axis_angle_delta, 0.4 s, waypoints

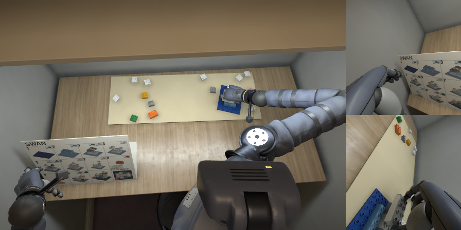R 278 -498 95, 21 -39 -90, 88 47 0, 39, tips 15 9 124, 15 81 125, 6 45 63, -10 42 56, -22 41 51. L 502 314 340, 0 0 -100, -100 0 0, 96, tips 15 12 123, 21 -106 124, 4 -106 125, -13 -107 122, -28 -104 102. Camera 167 85 1098, 24 -29 -93, -74 -68 2

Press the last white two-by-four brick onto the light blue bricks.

right position: -2.6 -0.5 -1.0; rotation: 0.32 0.73 0.61 0.4; gripper: 2.3; thumb: 0.1 3.1 -0.5; index: 0.4 -3.1 -0.7; middle: 0.0 0.0 0.0; ring: -0.1 0.1 0.0; little: 0.0 0.0 0.0
left position: 0.1 0.0 0.0
